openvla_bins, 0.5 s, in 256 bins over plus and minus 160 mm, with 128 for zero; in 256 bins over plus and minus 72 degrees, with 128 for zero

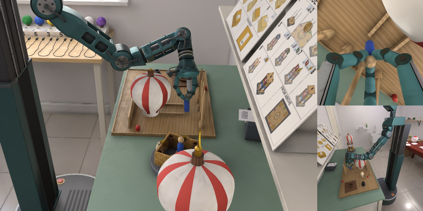R 115 -35 1445, 2 92 38, -15 -37 92, 8, tips 0 -12 150, 10 6 151, -11 6 151. Base. Camera 838, 1 -84 -54

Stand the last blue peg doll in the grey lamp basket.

128 113 121 128 128 128 6 128 128 128 128 128 128 128 128 128 128 128 128
